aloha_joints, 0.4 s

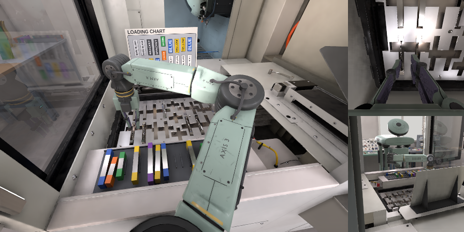R joints 42 109 -83 104 -70 92 63, 693 104 123, 1 0 -100, 0 -100 0, 24. Torso joints 617. Base. Head -8 41. Camera 239 -11 542, 75 -10 -66, -14 -99 0
[0.740, 1.906, -1.448, 1.820, -1.227, 1.597, 1.105, 0.20, 0.617, 0.000, 0.000, 0.000, -0.137, 0.718]

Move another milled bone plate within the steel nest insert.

[0.781, 1.899, -1.432, 2.013, -1.217, 1.550, 1.250, 0.20, 0.616, 0.000, 0.000, 0.000, -0.136, 0.718]
